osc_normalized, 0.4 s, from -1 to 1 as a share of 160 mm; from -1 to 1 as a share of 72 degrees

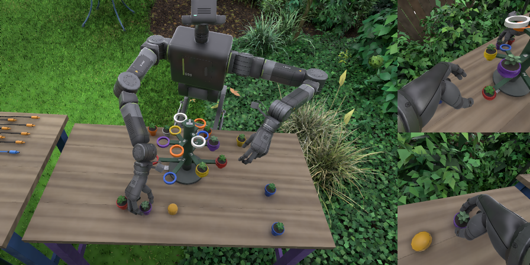R 758 -33 49, 17 37 -91, 90 -43 0, 43, tips 15 16 125, 24 73 125, 6 75 126, -10 40 66, -21 39 59. L 482 303 182, 0 -42 -91, -100 -1 0, 60, tips 15 -9 125, 24 -84 126, 6 -84 126, -10 -40 66, -21 -39 60. Base. Camera 1155 214 998, -66 -11 -74, -24 97 7

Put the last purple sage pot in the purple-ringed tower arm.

[0.000, 0.001, 0.065, 0.000, 0.000, 0.000, 0.45, 0.006, 0.084, -0.013, -0.005, -0.014, -0.005, 0.000, -0.046, -0.013, 0.001, -0.005, -0.015, 0.006, 0.006, -0.019, 0.000, 0.000, 0.000, 0.000, 0.000, 0.000, -0.26, 0.000, 0.000, 0.000, 0.000, 0.000, 0.000, 0.000, 0.000, 0.000, 0.000, 0.000, 0.000, 0.000, 0.000, 0.000, 0.000, 0.000, 0.000]
